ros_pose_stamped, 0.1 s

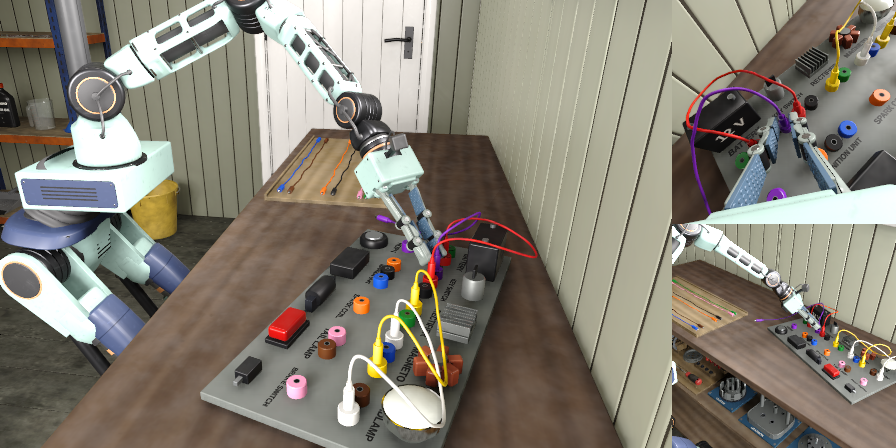R 697 -250 59, 47 -55 -69, -76 -65 0, 19. Base. Camera 614 -1035 446, -8 91 -40, 100 9 0
pose: {position: {x: 0.6971, y: -0.2504, z: 0.0585}, orientation: {x: 0.836, y: -0.384, z: 0.355, w: 0.165}}
gripper: {position: 0.0185}
base: {forward: 0.0000, left: 0.0000, turn_left: 0.000}

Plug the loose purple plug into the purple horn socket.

pose: {position: {x: 0.6959, y: -0.2502, z: 0.0605}, orientation: {x: 0.837, y: -0.383, z: 0.355, w: 0.165}}
gripper: {position: 0.0254}
base: {forward: 0.0001, left: -0.0001, turn_left: 0.000}
